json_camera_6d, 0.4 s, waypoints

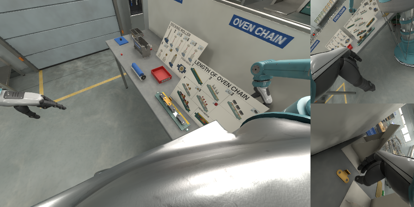R 549 21 600, -19 63 75, 59 68 -43, 19, tips 15 30 124, 24 64 126, 6 63 125. L -454 37 447, 0 53 85, -90 37 -23, 59, tips 15 4 124, 15 -97 125, 6 -44 74. Base. Camera 642, 0 -53 -85
{"right": {"position": [0.549, 0.021, 0.600], "rotation": [0.782, -0.364, 0.506, 0.593, 0.683, -0.426], "gripper": 0.019, "thumb": [0.015, 0.030, 0.124], "index": [0.024, 0.064, 0.126], "middle": [0.006, 0.063, 0.125]}, "left": {"position": [-0.454, 0.037, 0.447], "rotation": [0.430, 0.766, -0.477, -0.903, 0.365, -0.227], "gripper": 0.059, "thumb": [0.015, 0.004, 0.124], "index": [0.015, -0.097, 0.125], "middle": [0.006, -0.044, 0.074]}, "base": [0.000, 0.000, 0.000]}

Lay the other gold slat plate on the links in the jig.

{"right": {"position": [0.560, 0.080, 0.641], "rotation": [0.807, -0.335, 0.487, 0.558, 0.704, -0.440], "gripper": 0.019, "thumb": [0.015, 0.030, 0.124], "index": [0.024, 0.064, 0.126], "middle": [0.007, 0.064, 0.125]}, "left": {"position": [-0.454, 0.037, 0.447], "rotation": [0.430, 0.766, -0.478, -0.903, 0.365, -0.228], "gripper": 0.059, "thumb": [0.015, 0.004, 0.124], "index": [0.015, -0.096, 0.125], "middle": [0.006, -0.044, 0.073]}, "base": [0.000, 0.000, 0.000]}
